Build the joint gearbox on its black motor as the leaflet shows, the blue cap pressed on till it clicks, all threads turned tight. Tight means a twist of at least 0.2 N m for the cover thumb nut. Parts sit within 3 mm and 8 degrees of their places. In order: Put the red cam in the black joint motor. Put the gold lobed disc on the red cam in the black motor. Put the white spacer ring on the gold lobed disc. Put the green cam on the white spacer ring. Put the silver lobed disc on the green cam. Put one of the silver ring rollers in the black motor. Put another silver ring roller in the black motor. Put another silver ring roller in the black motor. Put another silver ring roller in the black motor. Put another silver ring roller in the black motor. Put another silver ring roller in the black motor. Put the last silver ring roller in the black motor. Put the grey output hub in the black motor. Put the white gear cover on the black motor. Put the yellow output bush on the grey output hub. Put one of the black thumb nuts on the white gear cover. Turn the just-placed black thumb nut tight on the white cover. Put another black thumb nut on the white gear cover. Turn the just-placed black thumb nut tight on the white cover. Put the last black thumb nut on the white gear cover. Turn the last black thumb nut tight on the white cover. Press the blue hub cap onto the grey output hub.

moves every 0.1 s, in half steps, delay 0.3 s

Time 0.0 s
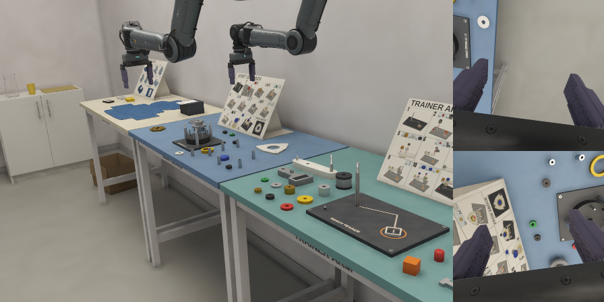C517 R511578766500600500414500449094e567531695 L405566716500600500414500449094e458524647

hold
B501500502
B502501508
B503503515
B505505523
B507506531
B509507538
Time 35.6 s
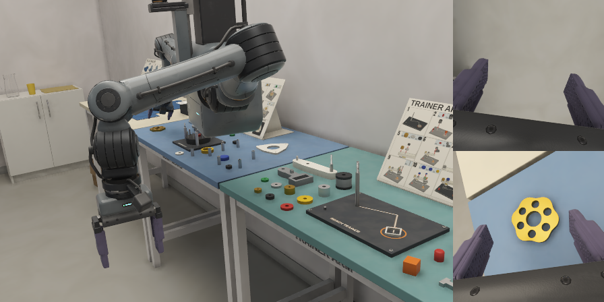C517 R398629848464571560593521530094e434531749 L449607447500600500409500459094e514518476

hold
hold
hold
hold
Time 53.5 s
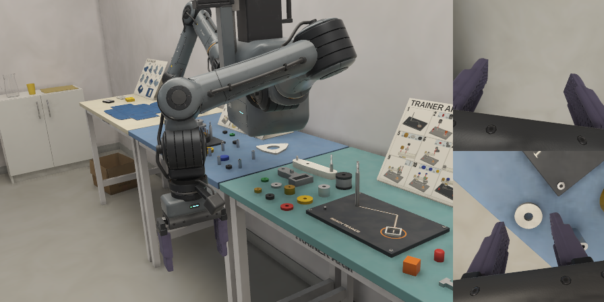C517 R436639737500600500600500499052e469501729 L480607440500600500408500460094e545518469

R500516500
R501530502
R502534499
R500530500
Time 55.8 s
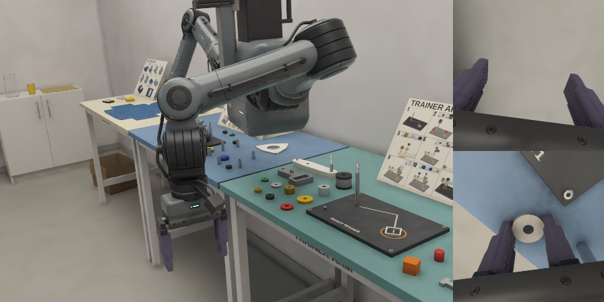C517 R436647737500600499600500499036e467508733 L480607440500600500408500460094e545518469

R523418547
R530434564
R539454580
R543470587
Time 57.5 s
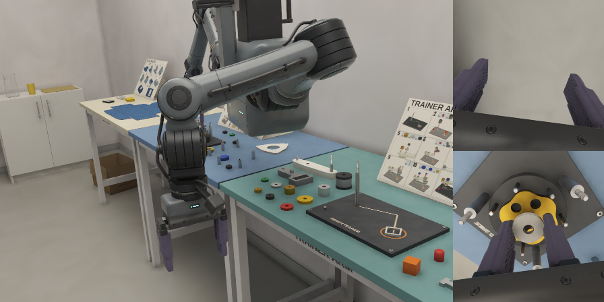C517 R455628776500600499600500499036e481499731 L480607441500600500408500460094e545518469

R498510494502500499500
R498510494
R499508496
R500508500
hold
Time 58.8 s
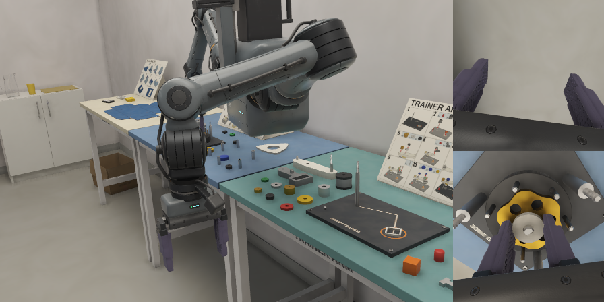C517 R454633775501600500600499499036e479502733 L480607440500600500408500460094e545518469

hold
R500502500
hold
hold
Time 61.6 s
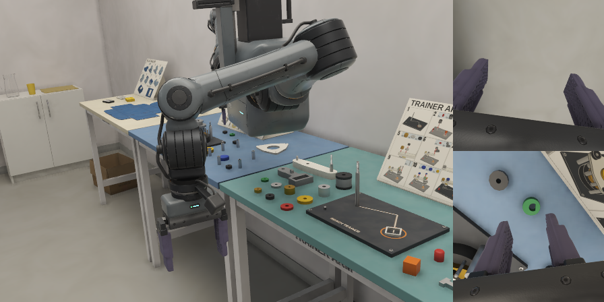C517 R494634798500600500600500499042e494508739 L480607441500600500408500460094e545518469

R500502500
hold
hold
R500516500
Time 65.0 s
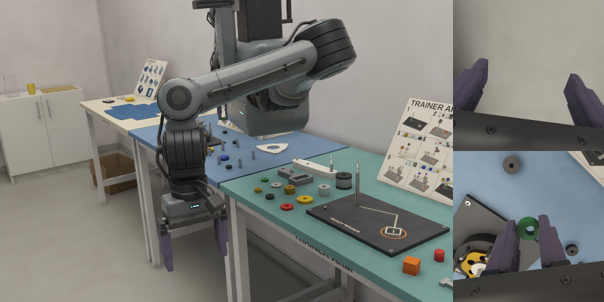C517 R484623793500600501597500477026e494500734 L480607441500600500408500460094e545518469

R423518456500546500500
R439528465500536500500
R462536477498522501500
R483538490498512501500
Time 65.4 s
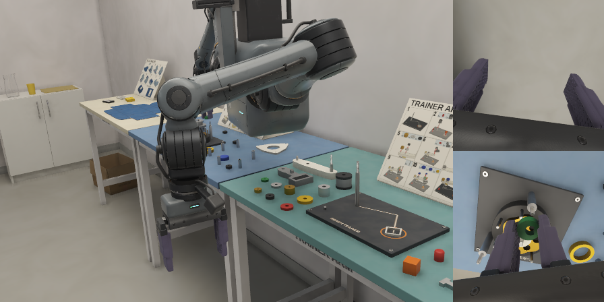C517 R465620781500600500580500441026e492496731 L480607441500600500408500460094e545518469

R493524497
hold
hold
R500500500
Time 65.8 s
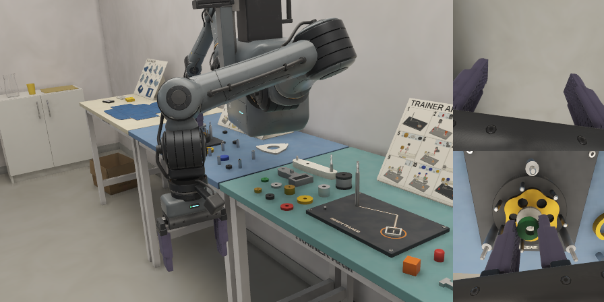C517 R456626776500600499568500427026e490501734 L480607440500600500408500460094e545518469

hold
R499504498
R496508498
R495508496
R495508496
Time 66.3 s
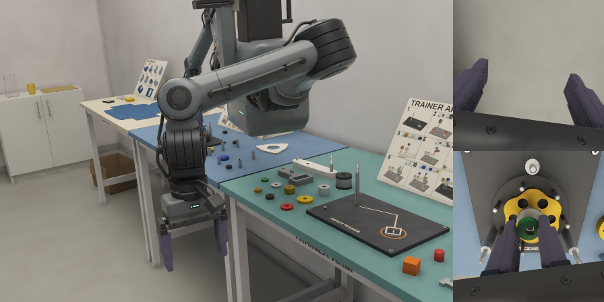C517 R455628776500600500567500426026e490502735 L480607440500600500408500460094e545518469

R497508499
R500508500
hold
R500502500
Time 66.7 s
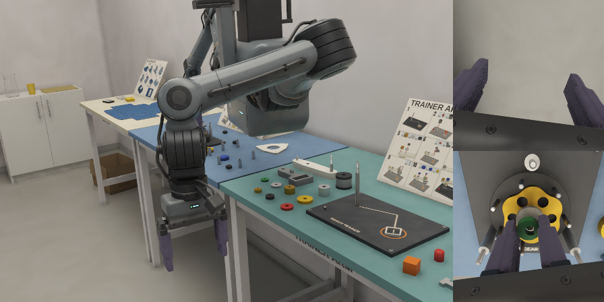C517 R454630775500600499567500426026e489503735 L480607440500600500408500460094e545518469

hold
hold
R500506500
R500512500
R500512500
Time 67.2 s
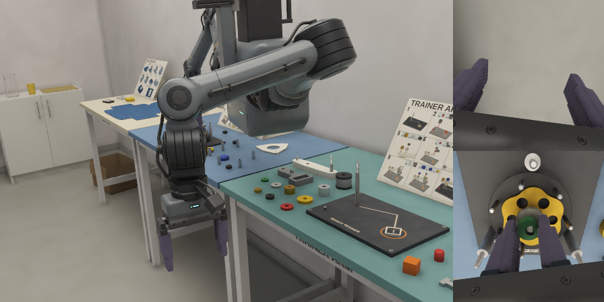C517 R454631775500600499567500426026e489504736 L480607440500600500408500460094e545518469

R500508500
R500506500
R500506500
hold
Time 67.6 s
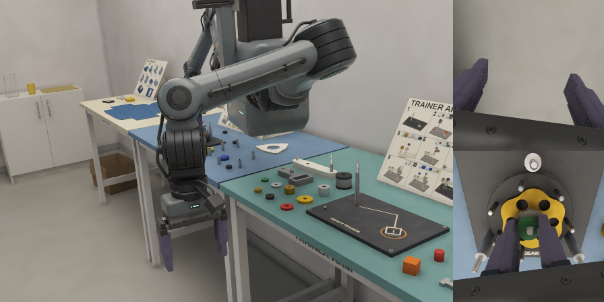C517 R454633775500600499567500426026e488505737 L480607440500600500408500460094e545518469

hold
R500502500502500499510
hold
hold
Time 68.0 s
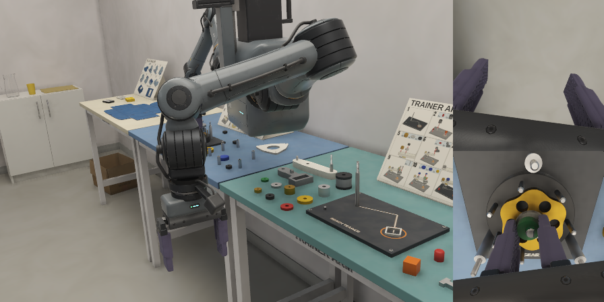C517 R454634775500600499567500426026e488506737 L480607441500600500408500460094e545518469

hold
R500496500
R500478500
R500456500
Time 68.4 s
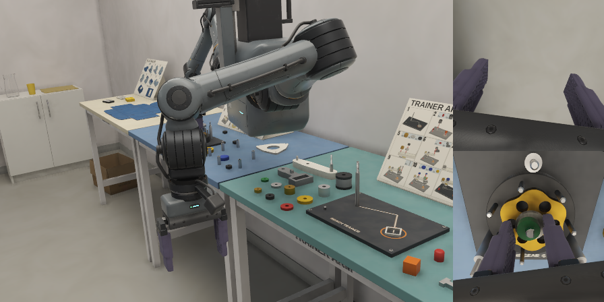C517 R454634775500600500567500426036e488506737 L480607440500600500408500460094e545518469

R500434500
R500418500
R500412500
R500414500
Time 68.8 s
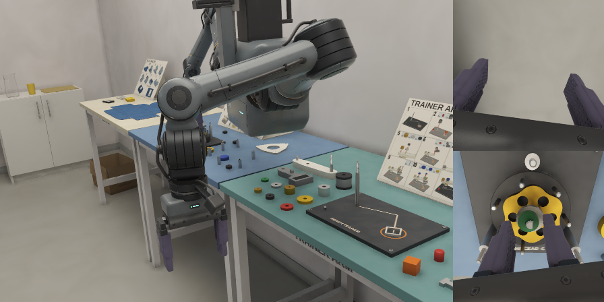C517 R454629775500600500567500426036e489502735 L480607440500600500408500460094e545518469

R500426500e509460464
R500440500e506470469
R500468500e503484483
R500492500
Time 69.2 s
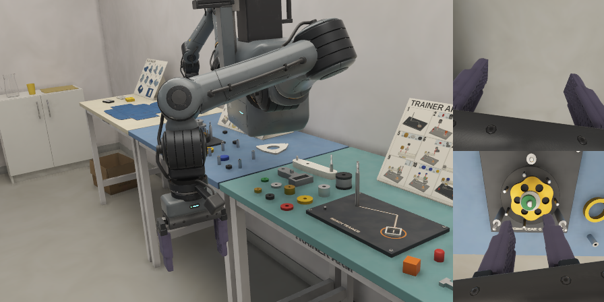C517 R454608775500600501567500426036e494492727 L480607441500600500408500460094e545518469

R500500500
hold
hold
B495495500
B486488500
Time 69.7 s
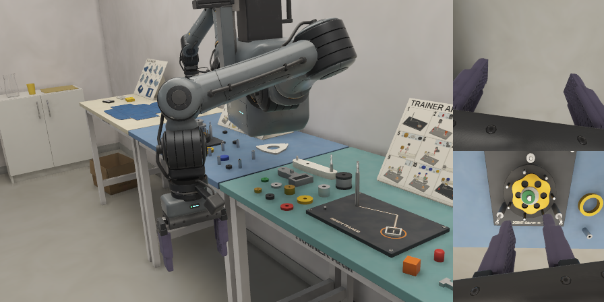C517 R454602775500600500567500426036e494487723 L480607440500600500408500460094e545518469

B475480501
B466472501
B460466501
B455463500
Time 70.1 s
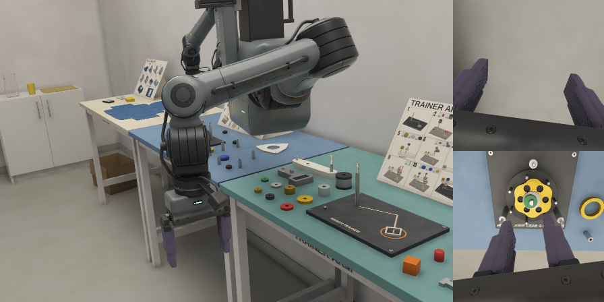C517 R457602779500600500567500426036e496488726 L482607444500600500408500460094e547518472

B453461500
B453462501
B456464501
B461468501
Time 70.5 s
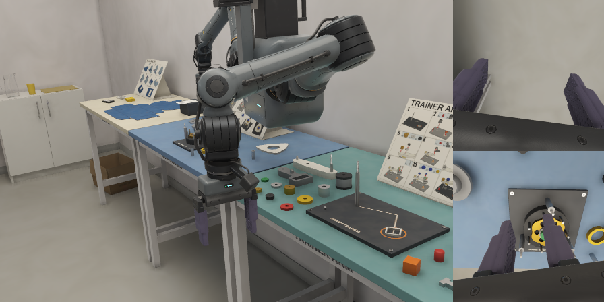C517 R470602799500600500567500426036e508488744 L497607464500600500408500460094e560518490

B467473501
B476480500
B486488500
hold
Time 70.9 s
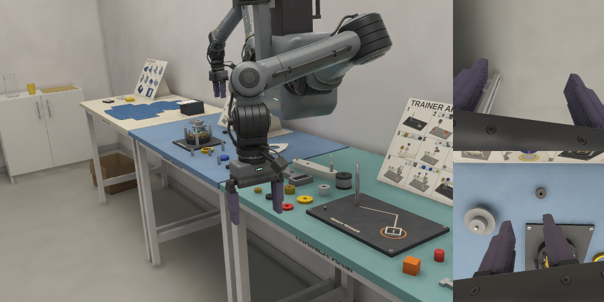C517 R484602819500600500568500426036e523488765 L512608485500600500408500460094e575518511

hold
hold
hold
hold
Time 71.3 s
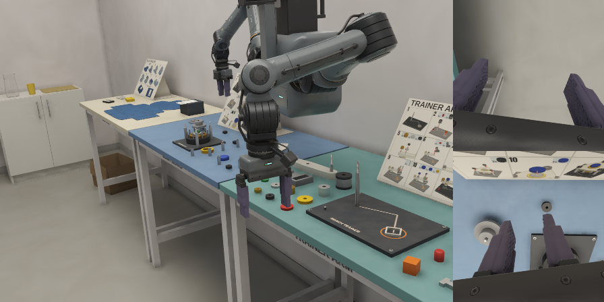C517 R488602825500600500568500426036e528488773 L515607490500600500408500460094e581518519

hold
hold
R481512525509484503540
R462524553519468506540
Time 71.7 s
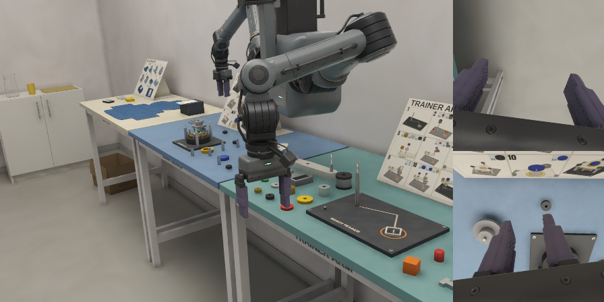C517 R487602825500600500568500426036e528488772 L515607490500600500408500460094e580518518

R447530568525460507540
R440534578529454507540
R438538582532452504540
R439540584534452503531
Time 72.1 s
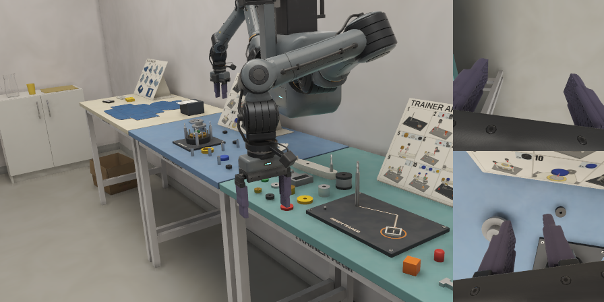C517 R482606832497600509578508438041e525490774 L515607490500600500408500460094e580518518

R438540582534452500500
R438540582538452498500
R439540581538454495500e449560521
R439542581537458494500e449568521
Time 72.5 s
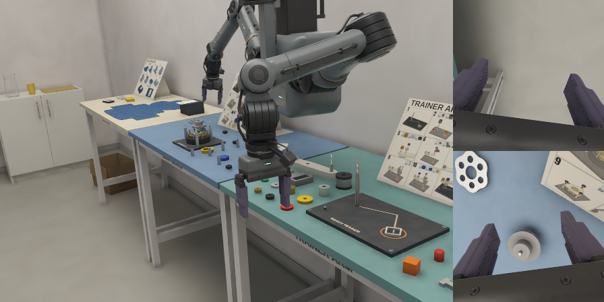C517 R469614850487595529594521474078e515499781 L515607490500600500408500460094e580518518

R440544578538460491500
R440546575539460490500
R447546568536466489500
R456546560532472490500
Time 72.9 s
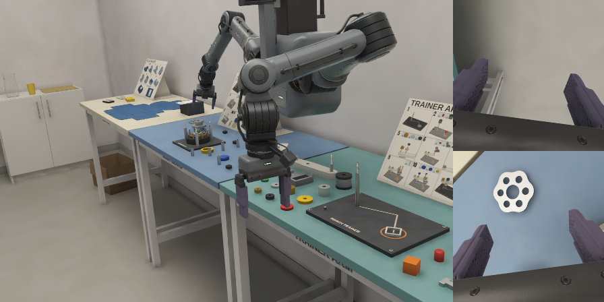C517 R455623868478585548598518512094e504513786 L515607490500600500408500460094e580518518

R469544543524480493500
R484538526515488494500
R492522513
R496506505503498501500
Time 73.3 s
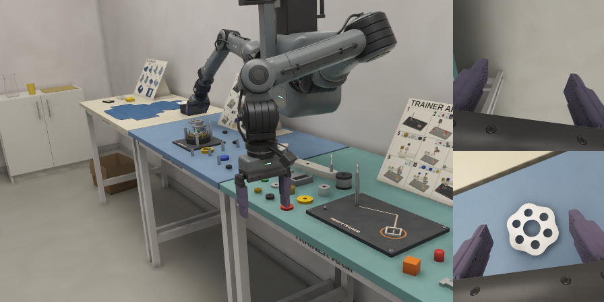C517 R444634882472574561592504538094e499532791 L515607490500600500408500460094e580518518

R498500501
hold
hold
hold
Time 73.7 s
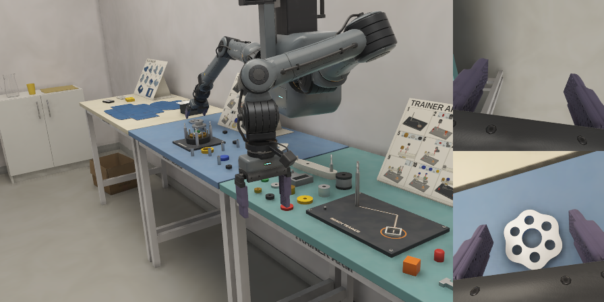C517 R443637885470571564591500542094e499541793 L515607490500600500408500460094e580518518

hold
hold
R499500498
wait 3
R501514502
R501528502
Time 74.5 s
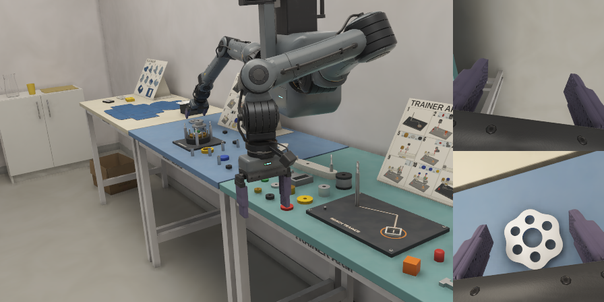C517 R443638884470571564591500542094e499541793 L515607490500600500408500460094e580518518

R503534501
R500528500
R500516500
hold
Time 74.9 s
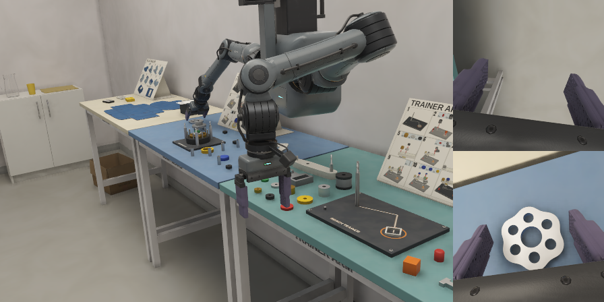C517 R443642885470571564591500542094e500544793 L515607490500600500408500460094e580518518

hold
R500500500502500499460
R500500500500500500460
R500500500500500500460
hold
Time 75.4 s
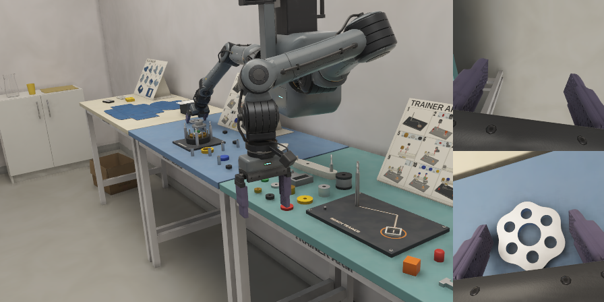C517 R443644885470571564591500542094e502548794 L515607490500600500408500460094e580518518

R500500500500500500460
R500500500500500500490
R500500500500500500490
R500500500500500500490
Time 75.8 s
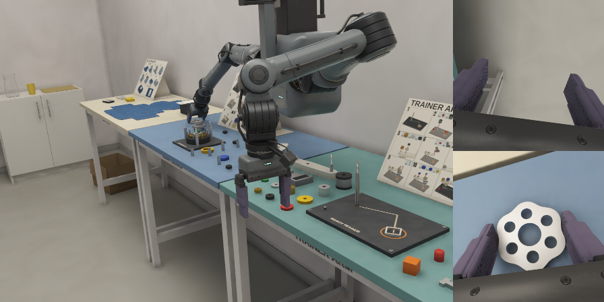C517 R443644885470571564591500542078e502548794 L515607490500600500408500460094e580518518

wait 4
R497476499
R495450493
R490438475
R489442452
R485456430
